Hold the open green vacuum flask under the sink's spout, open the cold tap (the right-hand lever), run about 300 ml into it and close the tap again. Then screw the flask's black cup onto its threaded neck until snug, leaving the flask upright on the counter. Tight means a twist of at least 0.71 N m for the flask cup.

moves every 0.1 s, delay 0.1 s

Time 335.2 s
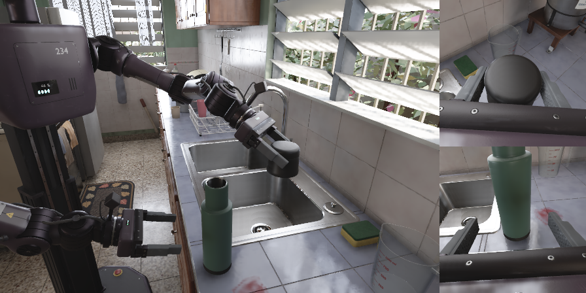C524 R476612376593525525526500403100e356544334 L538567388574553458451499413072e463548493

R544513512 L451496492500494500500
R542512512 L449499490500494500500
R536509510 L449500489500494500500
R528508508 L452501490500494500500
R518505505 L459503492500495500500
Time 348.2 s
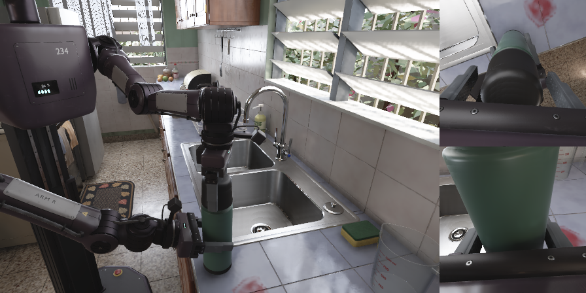C524 R504620383593526525526500403073e380555352 L497589381499600501490501400099e442546448

L498499502500449499500
L498499502500449499500
L498499502499448500500
L499499502499448500500
L499499502500450500500
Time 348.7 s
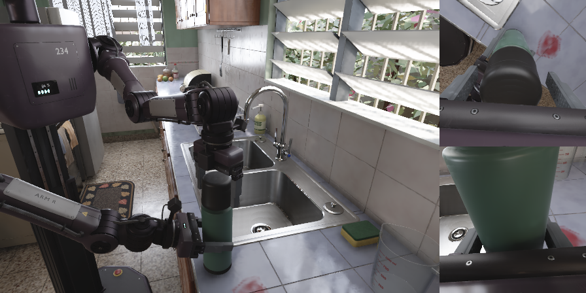C524 R504620383593526525526500403073e380555352 L497589381499600500579501439099e439552449

L498499502500467500500
L498499502500488500500
hold
hold
hold
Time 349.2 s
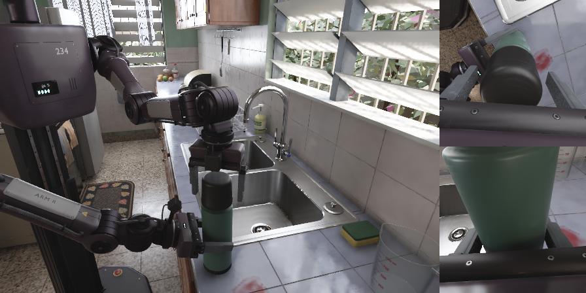C524 R504620383593526525526500403073e380555352 L497589381499600499597501474099e438553449

hold
hold
L498499503
hold
hold
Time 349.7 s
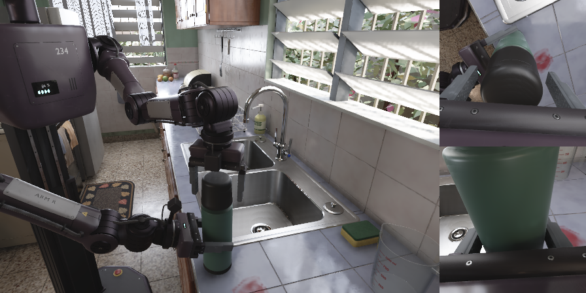C524 R504620383593526525526500403073e380555352 L497589381499600500596501474099e438553449

L499499502
hold
L499499502500494499500
L498499502500478499500
L498499502500465500500
